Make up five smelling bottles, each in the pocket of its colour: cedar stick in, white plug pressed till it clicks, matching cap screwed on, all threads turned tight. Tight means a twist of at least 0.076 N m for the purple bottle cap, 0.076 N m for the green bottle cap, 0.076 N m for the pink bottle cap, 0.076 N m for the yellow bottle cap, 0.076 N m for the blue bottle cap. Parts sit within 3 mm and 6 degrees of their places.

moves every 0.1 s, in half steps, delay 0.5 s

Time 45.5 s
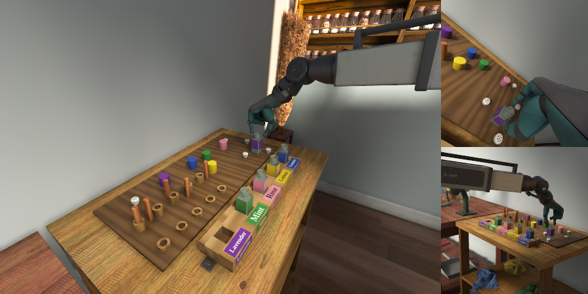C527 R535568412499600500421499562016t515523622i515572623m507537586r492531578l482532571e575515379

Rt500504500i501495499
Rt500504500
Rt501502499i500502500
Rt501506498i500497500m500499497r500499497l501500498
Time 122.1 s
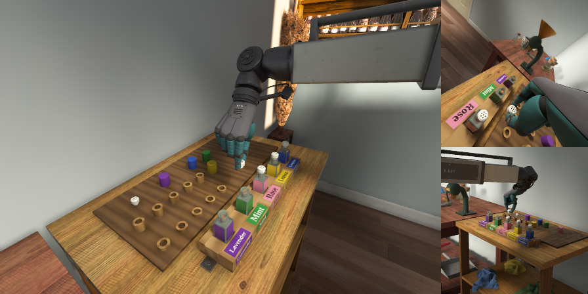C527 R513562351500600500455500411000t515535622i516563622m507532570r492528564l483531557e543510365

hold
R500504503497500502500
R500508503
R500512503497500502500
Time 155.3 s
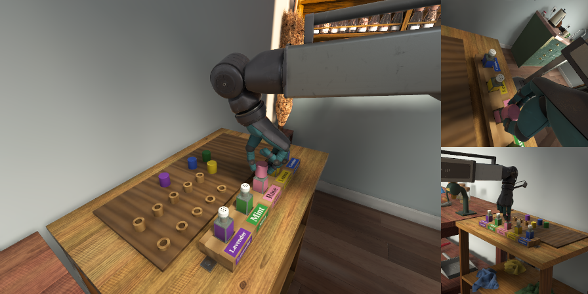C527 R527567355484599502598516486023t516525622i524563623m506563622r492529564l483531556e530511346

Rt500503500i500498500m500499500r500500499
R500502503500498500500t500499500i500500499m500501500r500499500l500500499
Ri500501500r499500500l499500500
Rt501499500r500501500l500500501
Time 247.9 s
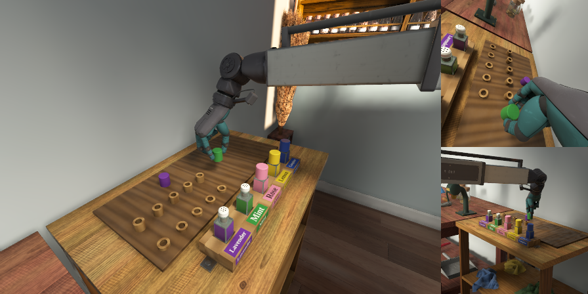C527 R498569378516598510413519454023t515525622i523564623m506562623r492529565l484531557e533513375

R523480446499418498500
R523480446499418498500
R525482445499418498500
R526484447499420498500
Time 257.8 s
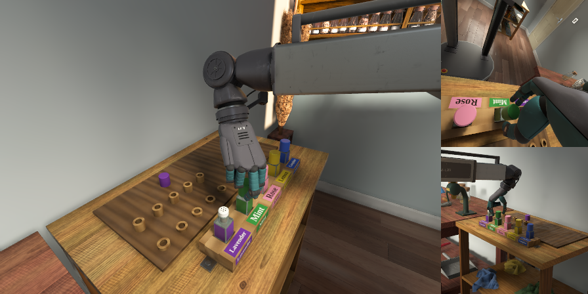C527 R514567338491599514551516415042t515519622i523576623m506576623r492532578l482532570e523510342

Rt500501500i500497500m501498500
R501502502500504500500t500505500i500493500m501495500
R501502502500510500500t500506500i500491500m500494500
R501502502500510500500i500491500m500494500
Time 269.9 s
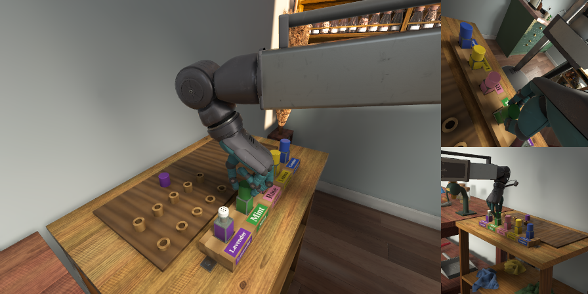C527 R515568338485599504597515482023t515527622i524564623m506565623r492528564l483531556e518512330

R501500502500496500500t500499500i500501500m500501500r501500500l501500500
R501500502498486501500t500497500i500503500m500503500
R500500503498450501500t501493500i500511500m500507500r500500503l500500502
R499500506500414500500t501493500i499511500m500509500l500500508
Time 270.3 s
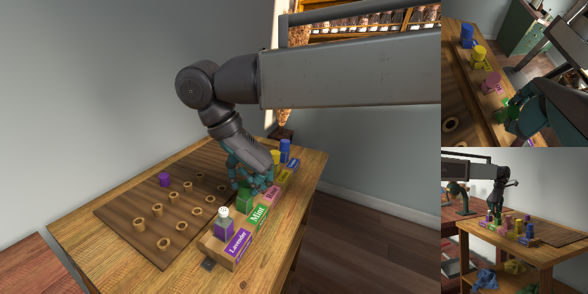C527 R514568338485599504597515483025t514525622i524565623m506566623r492528564l482531556e518512330

R501500504500398500500t501496500i499508500r499501509l500499508
R500500503500392500500t500499500r499501506l500501509
R498500504500390500500t500501500i500499499m501501500r499501504l500501504
R499498506500392500500r500501503l500501502
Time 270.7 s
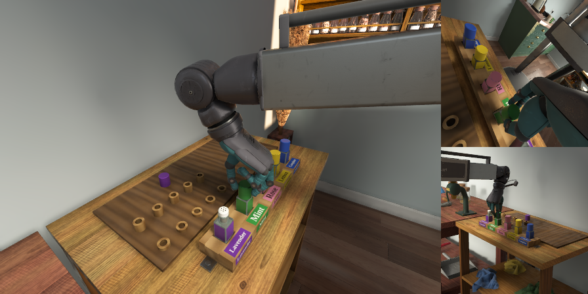C527 R514568338485599502598515488028t514524622i524567623m506567623r492528564l483531556e518512329

R498498504501392502500r500501503l500501502
R498500504501398502500r500501503
R500500503501436502500r500501503l500501505
hold
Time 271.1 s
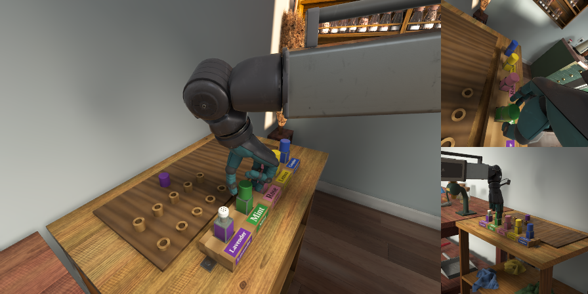C527 R514568338487599492582515555043t515518622i524577624m506576623r492529572l482530564e524512318

Rl500501502
R501500502500500500500l500500501
R501500502
Rt500502500i500498500m500498500
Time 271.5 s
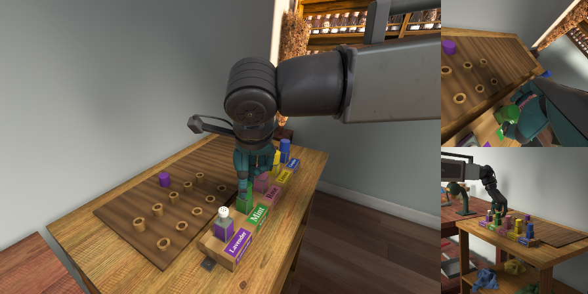C527 R514568338498599485512515598042t515519622i524576623m507576623r492531576l482532567e540511312

R501502502500506500500t500505500i500495500m500495500
R503502500500510500500t500505500m500494500
R501500502500510500500t500505500i500495500m500495500
R500500503498508501500t500505500i500495500m500494500
R500500503498506501500t500504500i500495500m500495500
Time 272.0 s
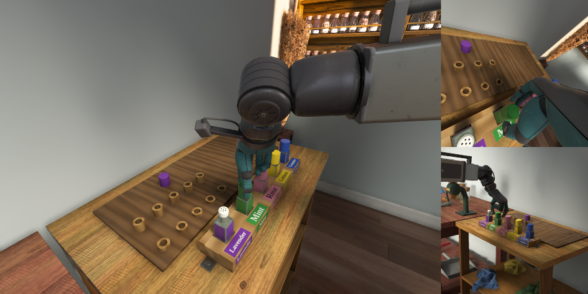C527 R514568338498599485508515599042t515519622i524576623m507576623r492531578l482532570e540511312

R501500502500506500500t500505500i500495500m500494500
R501500502500514500500t500500499i500499500m500494500
R500502500500526500500t500504499i500498500m500498499
R500502500500546500500t501512497i499495499m499496498r500500497l501500498
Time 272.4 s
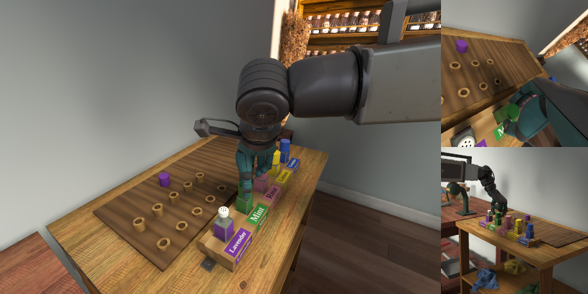C527 R514568338498599486514514598032t515524622i524571623m507570623r492531578l482532570e540511312

R500500500500564500500t502516496i499493499m499495497r500499496l502499496
R501500502499556498500t503516495i499492498m499492497r500499496
R501500502499540498500t504516495i499491498m500491497r500499496l502499496
R501500502499532498500t504514495i499492498m500492497r500499496l502500496
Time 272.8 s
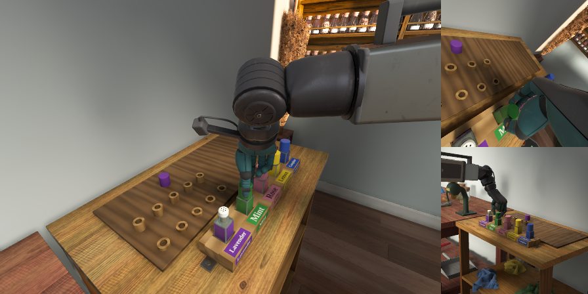C527 R514568338495599486523515596026t515525622i524567623m507565624r492531578l482532570e537511312

R501500502499530498500t505516495i498491498m500492497r500499496l501499496
R500500503500528500500t505518494m499491497r500499496l501499496
R500500503500528500500t506518494i498491498r500499496l500499496
R501500502500530500500r500499496
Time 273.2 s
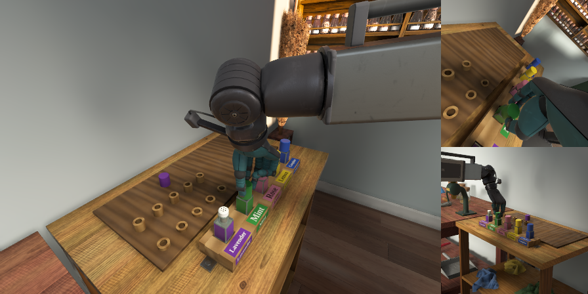C527 R514568338490599488558515580022t513528622i524566623m506565623r492530575l483531567e530511314

R501500502499528498500t509518494m500491496r500499496l500501498
R501500502499522498500r500499496
R501500502500494500500
Rt511518494i497491498r500500497l500501499
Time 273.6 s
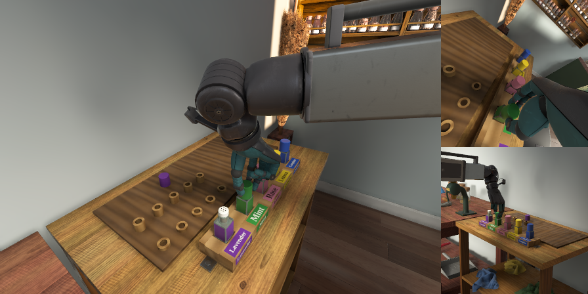C527 R514568338488599491574515565022t512528622i524565623m506565623r492529571l484530561e526512316

hold
hold
hold
Rt508513496i498493498m500494498
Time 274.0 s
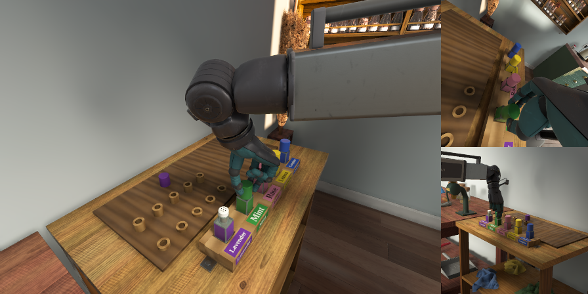C527 R514568338487599493584515552021t511528621i525565623m506565623r492528567l483530558e523512318

R500500503500500500500t502504499i500498499m500498499
Rt500499500i500501500m500501500r500500501
Rr500500501
Rt501499500i500501500m500501500r500500501
Ri500501500m500501500r500500499
Rt501497500i500504500m500503500r500500499
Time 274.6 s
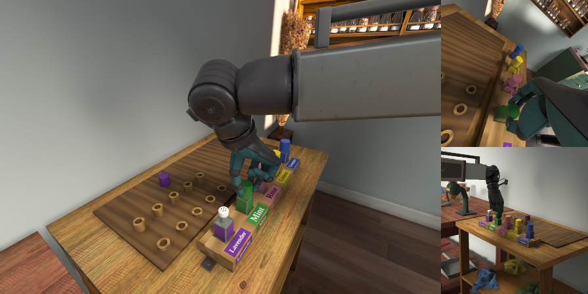C527 R514568338487599493581515557022t512528622i524565623m506565623r492528565l483531557e525512317

Rt502493500i499508500m500507500r500500503l500500502
Rt503490500i499510500m500510500r500500505l500500508
R498482504498484501500t503491500i499509500m500511500r499502508l500499508
R495454506498460501500t502495500l499501506
R474454519498440501500i500503500r499501503l500500503
R445478537498426501500r500501503l500501502
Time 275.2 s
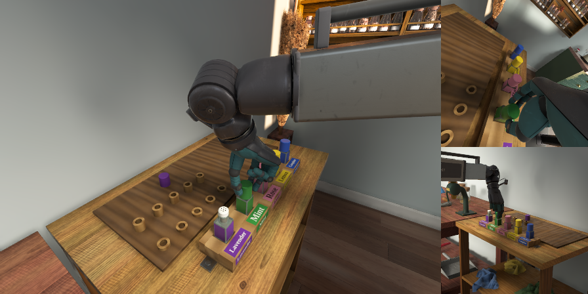C527 R514568338487599493581515557032t512523622i524571623m506569623r492528566l483531557e525512317

R424498548498420501500r500501503l500501502
R417510553498418501500l500501502
R417514553498418501500r500501502l500501504
R419514551498418504500
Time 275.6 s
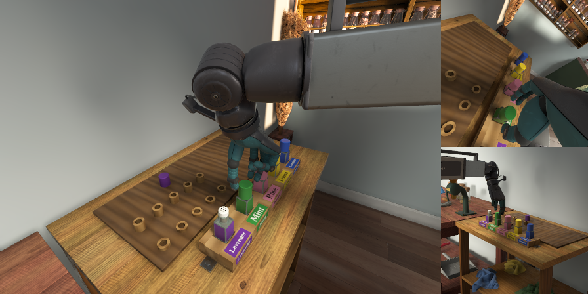C527 R513562339489599490568515572049t515515622i523579623m506580623r492530574l482531565e527508316

R419514551498420504500
R417514550500418503500
R417514550498418501500l500500501
R417516550497418502500
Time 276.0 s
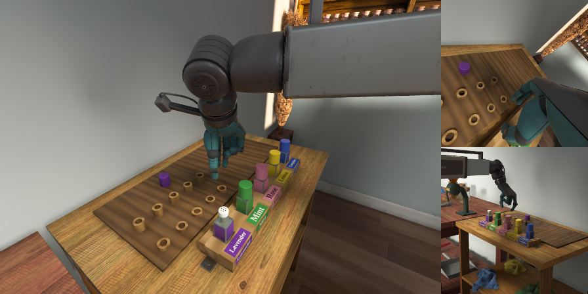C527 R495562349499599483507517598050t515515622i524580623m506580623r492531577l482532568e521506324

R419520549497418502500
R424528548500420503500
R441540535500428503500
R466552522498440501500
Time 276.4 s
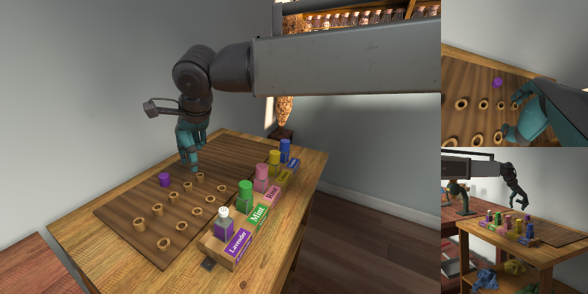C527 R478565360510598485449518584050t515515622i524580623m506580623r492531578l482532570e514509338

R484542509498462501500
R495520504
R501506502500498503500
R501500502
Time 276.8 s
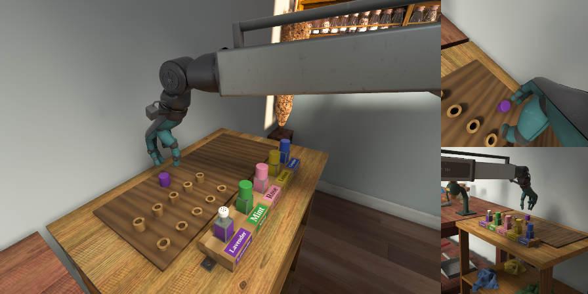C527 R462571369517598492411519542050t515515622i524580623m506580623r492531578l482532570e503514355

hold
R500506500t500503500i500496500m500496500
R499516498500498500500t500504500i500495500m500495500
R498522497t500504500
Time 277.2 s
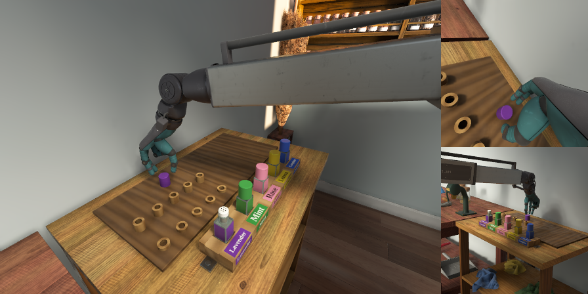C527 R460576370518598495405519526050t515515622i524580623m506580623r492531578l482532570e501519359

R499524498i500495500m500495500
R500520500i500495500m500495500
R501514502t500501500i500495500m500495500
R501508502t500504500i500495500m500495500
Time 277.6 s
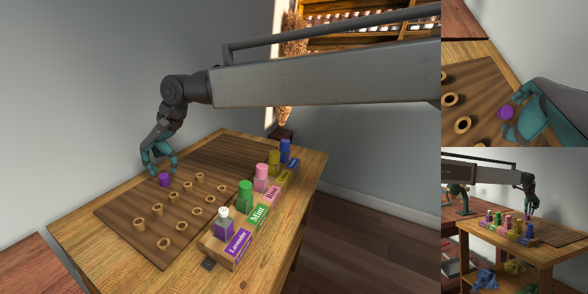C527 R460578370517598495405518526047t515516622i524578623m506578623r492531578l482532570e502519359

Rt500504500i500495500m500495500
R501500502t500505500i500495500m500495500
Rt500505500i500494500m500495500
Rt500505500i500494499m500495500
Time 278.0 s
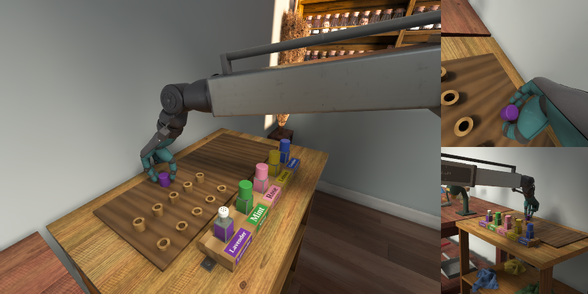C527 R460583369518598495405518526037t515519622i524571623m506571623r492531578l482532570e501524358

Rt500499500i500499500m500495500
Rt500504499i500498500m500499500
Rt501510497i499496499m500498498r500499497l501500498
Rt501512497i499495499r500499496l502499496
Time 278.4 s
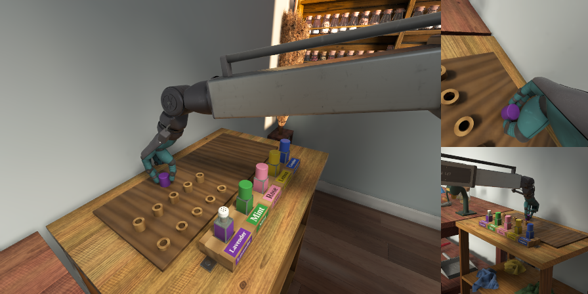C527 R460583370518598495405518526027t515524622i524566623m506565623r492531578l482532570e501525358

Rt501510498m500497498r500499496
Ri499494499m500496499r500499496l502499496
Ri499493499m500495499r500499496l501499496
Rr500499496l501499496
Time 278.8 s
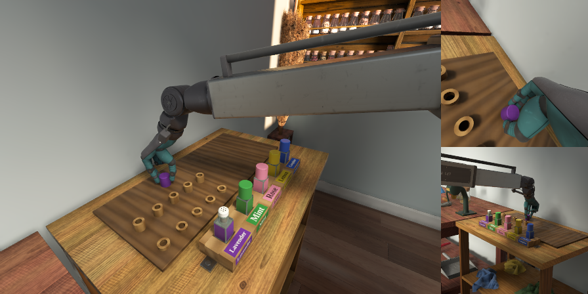C527 R460583370518598495405518526025t515524622i524564623m506564623r492531578l482532570e501525358

R502492499497492500500r500499496l501499496
R505480496497484500500t501510498i499495499r500499496l501500497
R514470485500464500500r500499496
R527466468500440500500r500499496l500501498
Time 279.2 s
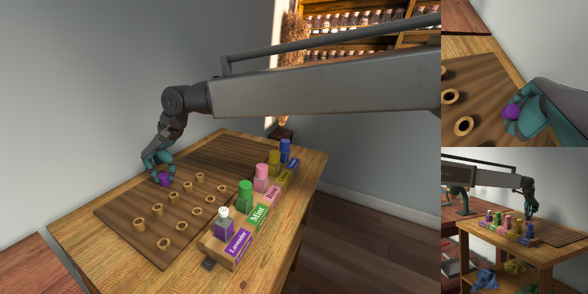C527 R460583370517598495405518526024t515525622i524564623m507564623r492530573l483531564e501525358

R534468458498426501500t502512497i499494499r500499496
R537470456498422501500t502513497m499495498r500500496l500501498
R539472455498422501500t502514496i499493498
R540476454497422500500
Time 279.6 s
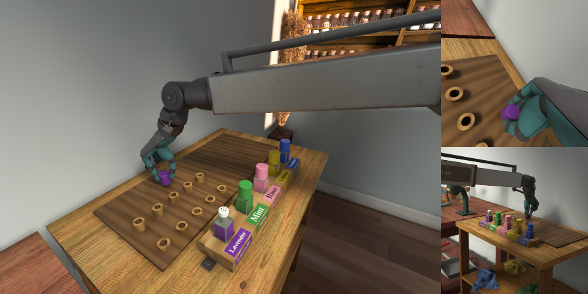C527 R462579368518598497402519512024t515524622i524564623m507563623r492529569l484530560e502521359

R540478454499420498500r500501498
R540476454499420498500
R540476454499422498500
R542478452499422498500
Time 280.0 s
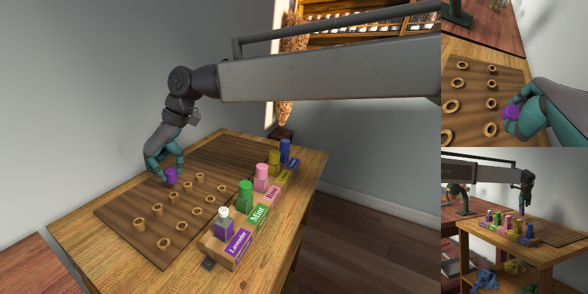C527 R468573360517598507409518464024t515525622i524564623m506563623r492528566l483531557e506517359

R543478454499422498500
R542478455499422498500
R542478455499422498500
R542478455499422498500
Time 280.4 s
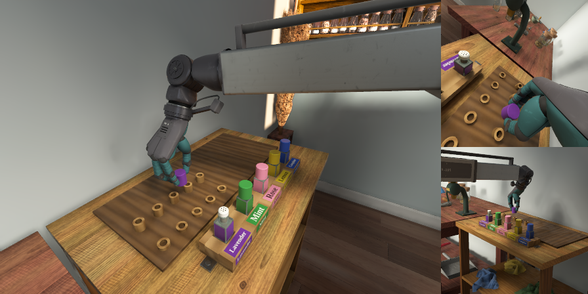C527 R478568349509598517451519415023t515526622i524564623m506563623r492529565l483531557e507511356

R542480455499422498500
R543482457500420497500
R542482455500422497500
R543484454499422498500t501512497r499500498
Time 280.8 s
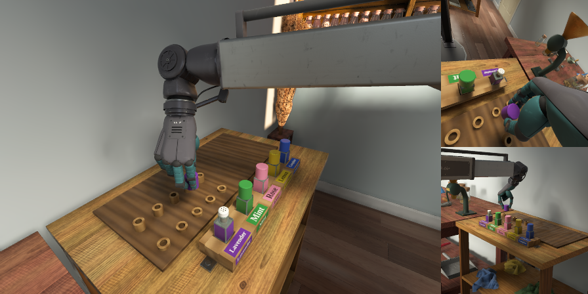C527 R487563338498598519506519402023t515526622i524564623m506563623r492529565l483531557e505507347

R540494459500428500500
R533506467500438500500
R520510480500458497500
R508506494
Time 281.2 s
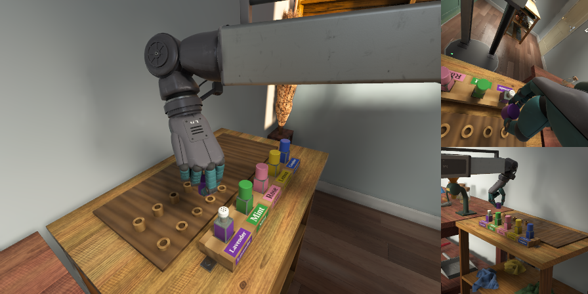C527 R495559328488598515560520422023t515526622i524564623m506563623r492529565l483531557e506503333

hold
R500500503500500500500t501508498i499493499m500496499
hold
hold
